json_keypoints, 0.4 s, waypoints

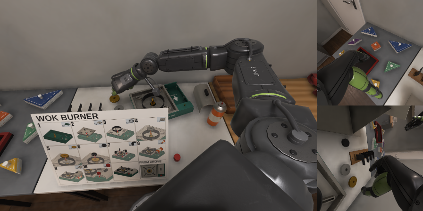R 564 -176 148, 59 -1 -81, 2 100 1, 33, tips 16 13 125, 16 80 126, 6 44 73, -10 40 65, -21 39 58. L 615 331 320, -4 -41 -91, -84 -48 25, 96, tips 15 12 123, 21 -106 124, 4 -106 125, -13 -107 122, -28 -104 102. Base. Head -36 51. Camera 86 -44 613, 51 -37 -78, -59 -81 0
{"right": {"points": [493.3, -174.6, 244.6, 563.7, -202.4, 147.6, 564.9, -149.0, 148.0], "thumb": [15.8, 13.5, 125.1], "index": [15.6, 79.9, 126.2], "middle": [6.0, 43.8, 72.9], "ring": [-9.7, 40.3, 64.9], "little": [-21.2, 39.2, 58.4]}, "left": {"points": [619.4, 380.3, 429.3, 566.4, 303.1, 334.5, 663.7, 359.0, 305.4], "thumb": [15.0, 12.0, 123.1], "index": [21.1, -105.7, 124.2], "middle": [4.0, -106.2, 125.3], "ring": [-12.6, -106.9, 121.5], "little": [-28.2, -104.4, 102.2]}, "base": [0.0, 0.0, 0.000], "head": [-0.627, 0.888]}

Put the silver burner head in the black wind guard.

{"right": {"points": [502.4, -139.4, 161.4, 566.2, -173.9, 60.3, 568.6, -108.3, 60.8], "thumb": [15.5, 5.8, 124.3], "index": [15.4, 88.7, 125.3], "middle": [6.3, 43.9, 74.6], "ring": [-9.7, 40.0, 66.3], "little": [-21.2, 39.5, 59.8]}, "left": {"points": [618.8, 380.1, 430.2, 565.8, 302.9, 335.4, 663.2, 358.8, 306.4], "thumb": [15.0, 11.9, 123.1]}, "base": [-0.2, -0.2, 0.000]}
